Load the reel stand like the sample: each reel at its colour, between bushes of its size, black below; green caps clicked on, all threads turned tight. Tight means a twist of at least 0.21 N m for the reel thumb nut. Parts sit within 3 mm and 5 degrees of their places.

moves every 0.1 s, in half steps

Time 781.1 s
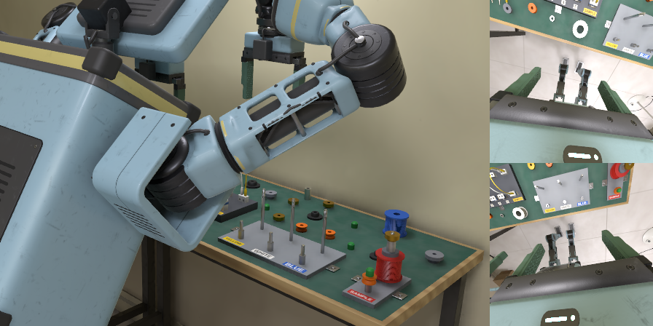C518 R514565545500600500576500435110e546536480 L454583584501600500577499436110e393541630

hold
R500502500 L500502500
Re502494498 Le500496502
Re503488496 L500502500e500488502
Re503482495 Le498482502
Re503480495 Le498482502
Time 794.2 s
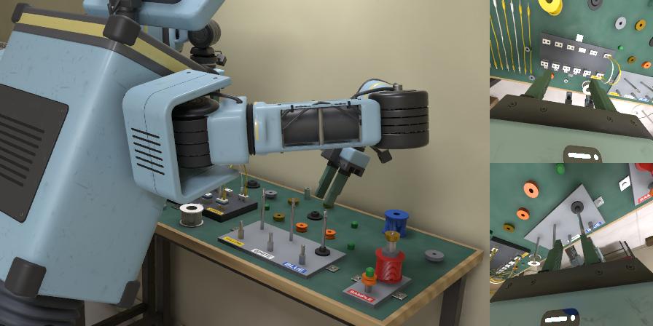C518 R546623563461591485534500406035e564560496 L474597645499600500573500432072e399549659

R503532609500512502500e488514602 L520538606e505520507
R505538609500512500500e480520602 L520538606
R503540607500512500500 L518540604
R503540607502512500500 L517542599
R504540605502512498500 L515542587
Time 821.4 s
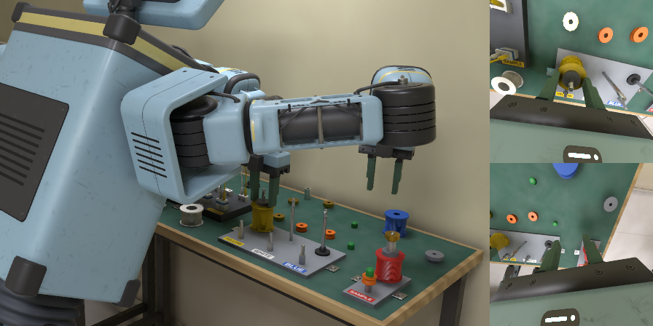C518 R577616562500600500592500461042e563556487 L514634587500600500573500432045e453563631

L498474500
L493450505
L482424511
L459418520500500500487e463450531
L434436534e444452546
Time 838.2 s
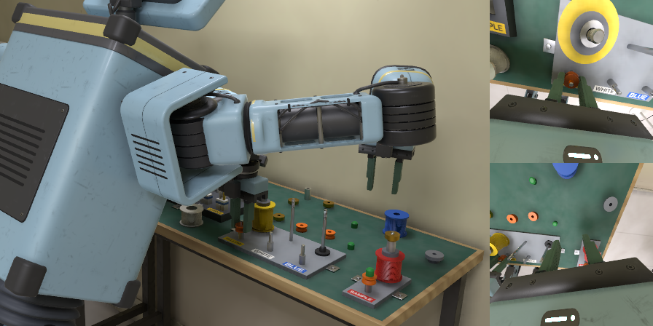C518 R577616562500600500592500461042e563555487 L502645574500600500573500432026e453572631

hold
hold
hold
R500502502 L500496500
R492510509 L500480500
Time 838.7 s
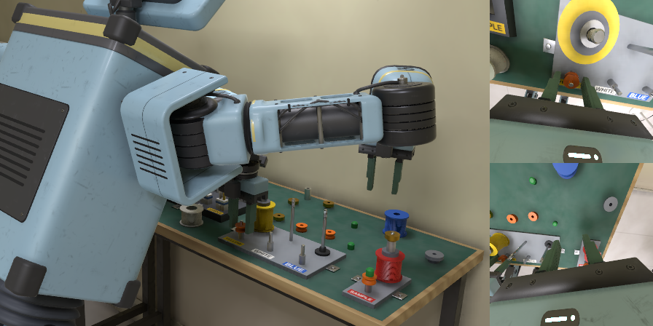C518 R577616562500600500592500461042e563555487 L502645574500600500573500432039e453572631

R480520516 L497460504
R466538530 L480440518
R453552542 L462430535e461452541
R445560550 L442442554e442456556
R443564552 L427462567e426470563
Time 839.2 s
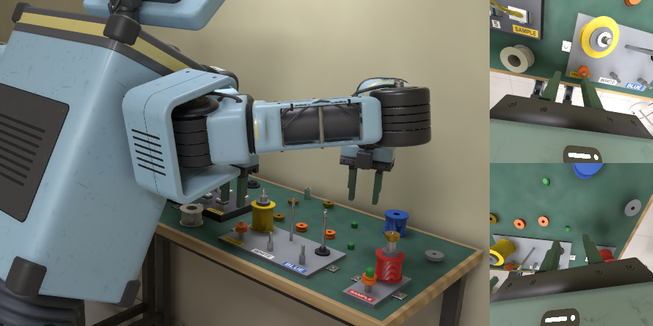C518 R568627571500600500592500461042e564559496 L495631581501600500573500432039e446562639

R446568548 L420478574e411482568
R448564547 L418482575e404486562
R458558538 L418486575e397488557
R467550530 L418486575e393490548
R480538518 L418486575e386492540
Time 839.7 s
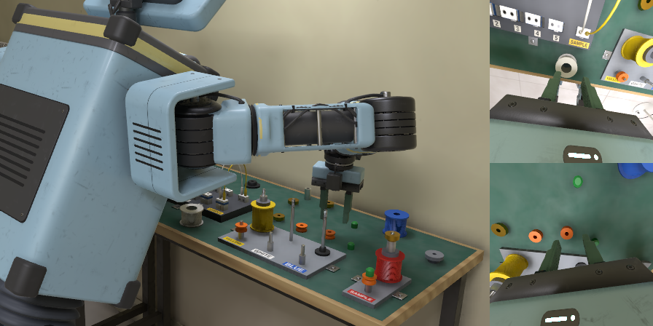C518 R556643582500600499592500462042e562566509 L473626601501600500573499432039e419558655

R490524508 L418486575e382494531
R496512501 L418486573e375496524
L418486573500500502500e373498513
R500498502 L420486574e373502503
L418486575e371508493
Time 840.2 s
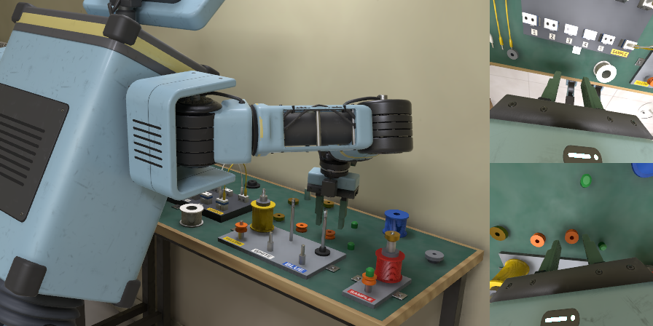C518 R554647584500600500592500461042e562568511 L451622621500600500573499432039e385558661

L420484576e371508482
L418484575e379508472
L418486573
L420488572
L429486568
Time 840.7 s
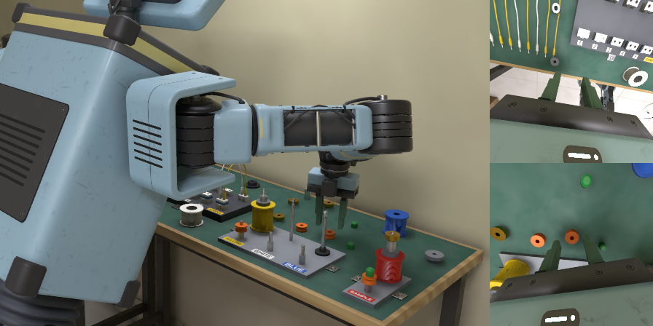C518 R554647584500600500592500461042e562567511 L429618641500600500573499432039e353561653

L440490557
L457492540
L475496524
L490498510
L497500504
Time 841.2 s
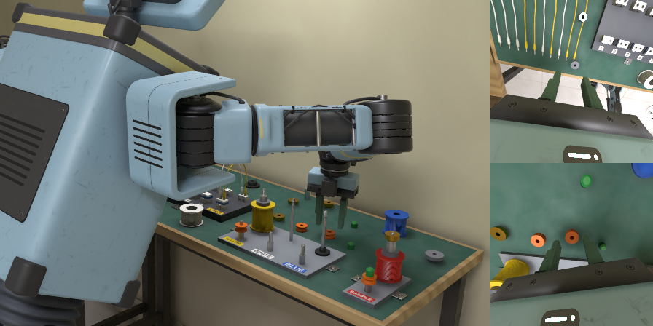C518 R554647584500600500592500461042e562567511 L419616651500600500573500432039e342564647

hold
hold
R500516500
R502532498
R502536498
R502528500
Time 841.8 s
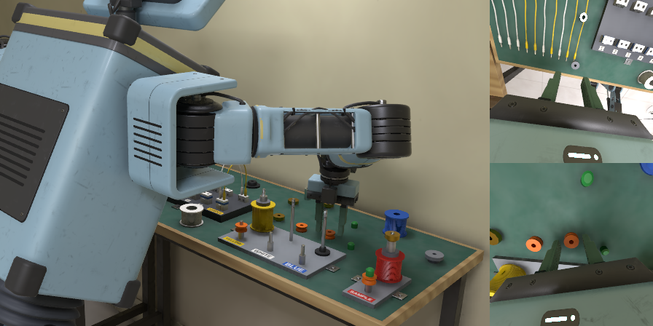C518 R555651583500600500592500461042e562570512 L419616651500600500573500432039e342564647

hold
hold
R500500500
R500500500500500500460
R500500500500500500460
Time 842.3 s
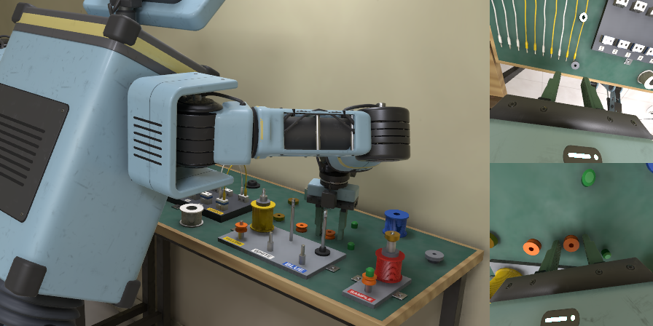C518 R555653584500600500592500462035e561571512 L419616651500600500573500432039e342564647

R500500500500500500460
R500500500500500500472
hold
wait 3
R500484500
R500464498
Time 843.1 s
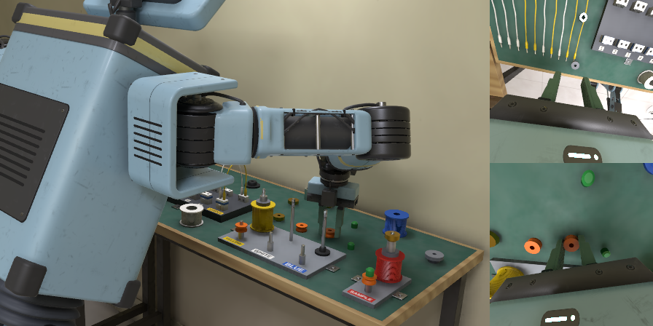C518 R555652584500600500592500462027e561571512 L419616651500600500573500432039e342564647

R497434493
R494414489e505452476
R488404477e505444466
R481408462
R473424444
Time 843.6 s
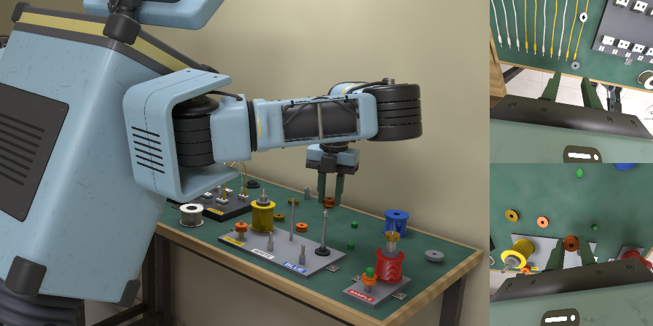C518 R552631579500600500592500462027e563559504 L419616651500600500573500432039e342564647

R465440430
R460462416
R457482410
R455498407e498500420
R455508409e494506425
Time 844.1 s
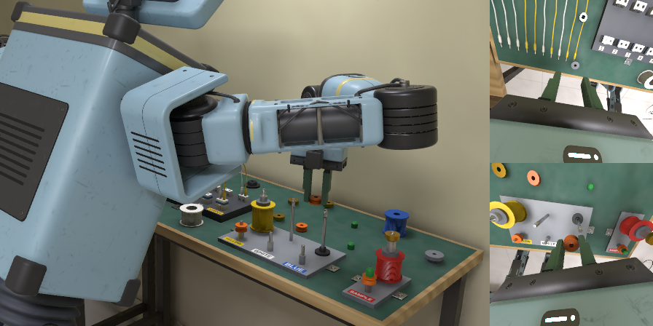C518 R540622554500600500592500462027e563556484 L419616651500600500573500432039e342564647

R462522423e494514438
R471532441e495518454
R484528468
R493524486
hold
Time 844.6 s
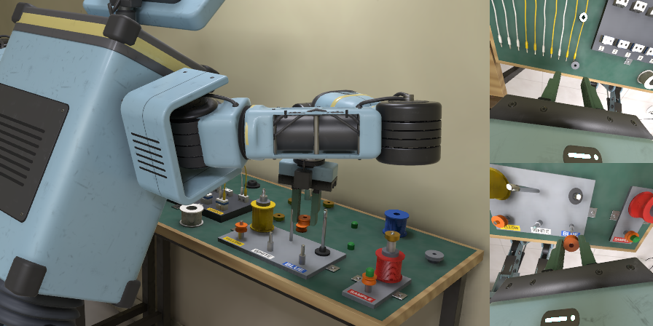C518 R534628544500600500592500462027e562559473 L419616651500600500573500432039e342564647

R500506500
hold
R500500500
R500502500
R500512500
R500524500
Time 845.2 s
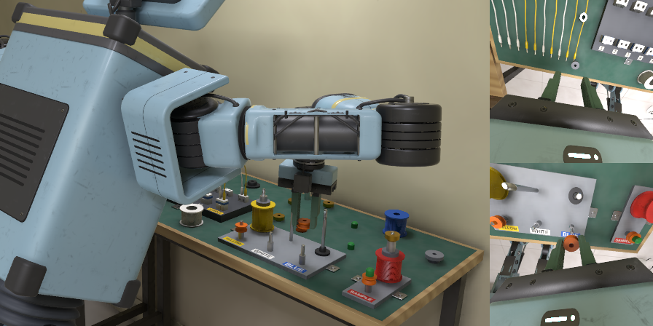C518 R534631544500600500592500461027e562560473 L419616651500600500573500432039e342564647

R500530500
R500532498
R502532500
R500530500
R500522500
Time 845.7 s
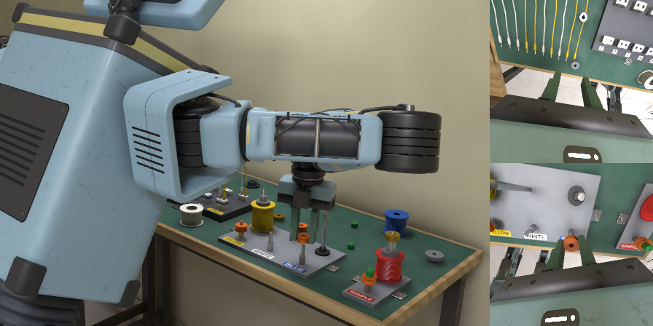C518 R534639543500600500592500461027e562564475 L419616651500600500573500432039e342564647

R500516500
R500512500
R500510500
R500506500
hold
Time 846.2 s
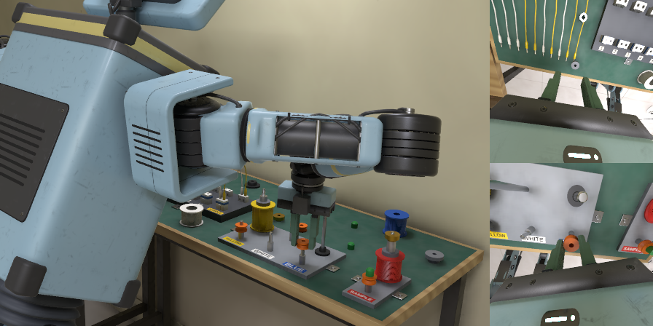C518 R534641543500600500592500461027e562565475 L419616651500600500573500432039e342564647

hold
R500510500
R500520500
R498524500
R500520500
R500512500
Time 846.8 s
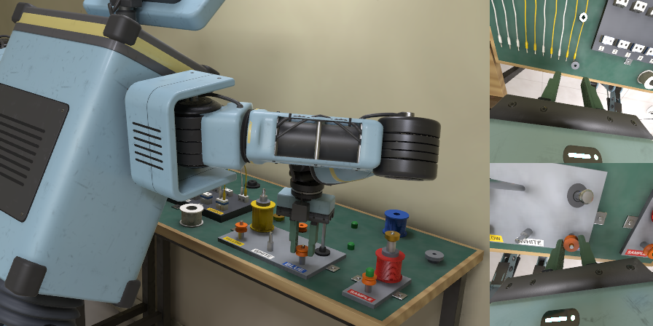C518 R534646543500600500592500462027e563567476 L419616651500600500573500432039e342564647

Re502492502
hold
hold
R500500500500500500512
hold
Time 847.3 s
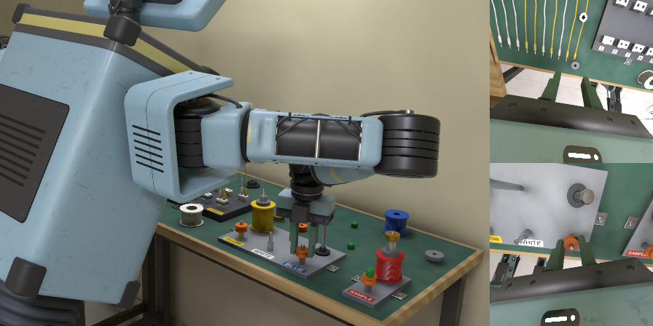C518 R534646543500600500592500462029e563566477 L419616651500600500573500432039e342564647

hold
hold
R500498500
R500484500
R500462502
R500434508500504500500
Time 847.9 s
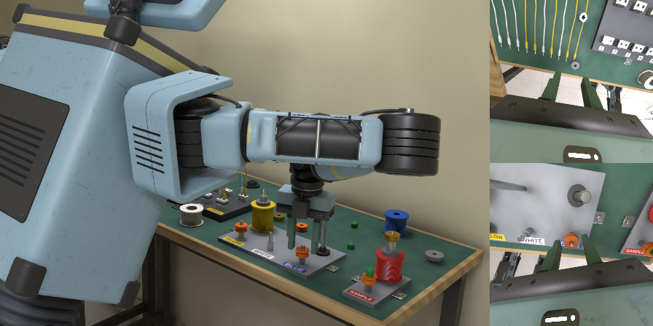C518 R534642544500600500592500462039e563565476 L419616651500600500573500432039e342564647

R503414517500510500503
R504412542500514500500
R505424566500514500500
R507446587500514500500e504464580
R507468599500514500500e499470598
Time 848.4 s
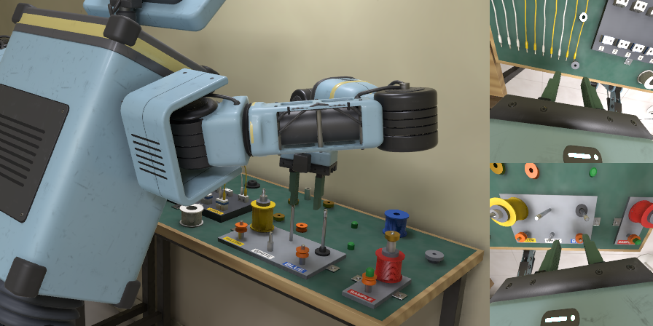C518 R536622557500600500587500451042e563556486 L419616651500600500573500432039e342564647

R508488604500512500500e497484599
R508504606500512500500e492498600
R508522602500514500500e488508593
R508544593500514500500e484520589
R508568575502514500500e486534571
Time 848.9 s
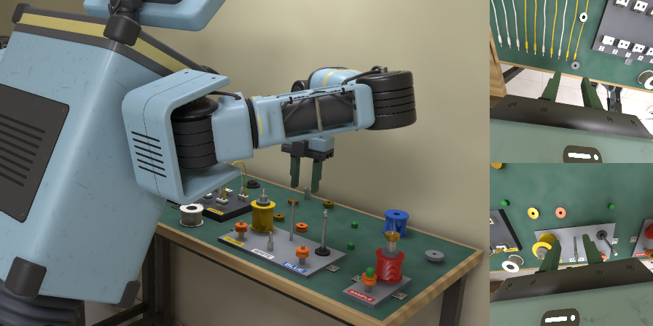C518 R538625584500600499580500441042e561556512 L419616651500600500573500432039e342564647

R505584556502514500500e486544558
R504588531500512500500e490546539
R501576516502510498500e494538521
R501558504
R502534500502504500500
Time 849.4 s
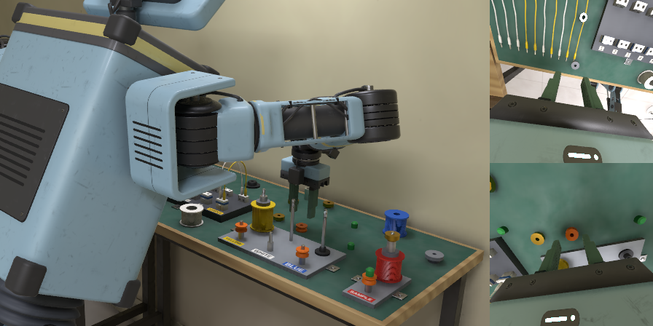C518 R539644593500600500574500433042e558566522 L419616651500600500573500432039e342564647

R500518498500502500500
hold
hold
hold
R500514500
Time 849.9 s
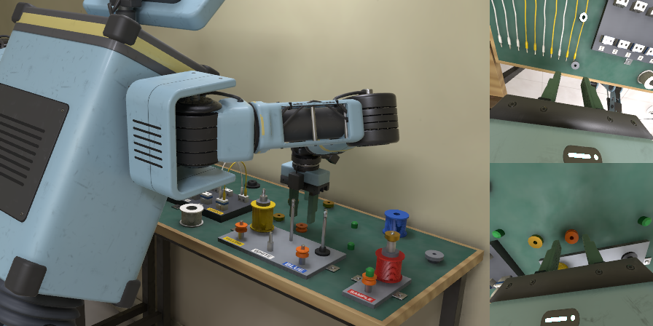C518 R539647593500600500574500432042e558567522 L419616651500600500573500432039e342564647

R502530500
R500534500
R500528500
R500516500
hold
